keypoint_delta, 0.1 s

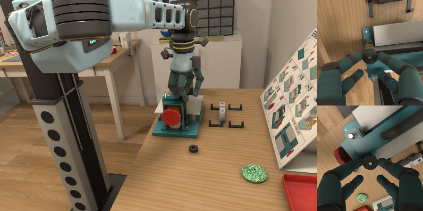R 53 313 665, 0 100 0, 73 0 69, 25, tips 19 -20 131, 19 21 131, -19 20 131, -19 -21 131. L 66 313 849, 1 100 -1, -37 0 -93, 24, tips 19 20 131, 19 -21 131, -19 -21 131, -19 21 131. Base. Camera 1257, -5 46 89, 99 10 0

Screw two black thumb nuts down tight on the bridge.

R497501497509499519490499482t500515494i500477491m500478491r500522491 L503501504501499519499499479t500485493i500524489m500524490r500476490 B500500500
